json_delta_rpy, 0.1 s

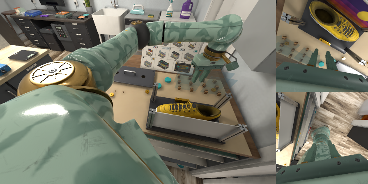R 262 -122 1186, 0 0 -100, -17 -99 0, 38. L 532 223 1072, 0 0 -100, -89 46 0, 26. Base. Head 57 49. Camera 94 65 1412, 35 55 -76, 84 -54 0

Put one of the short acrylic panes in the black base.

{"left": {"position": {"x": 5.9, "y": 5.1, "z": -0.9}, "rotation": {"roll": -0.2, "pitch": -0.1, "yaw": 4.0}}}
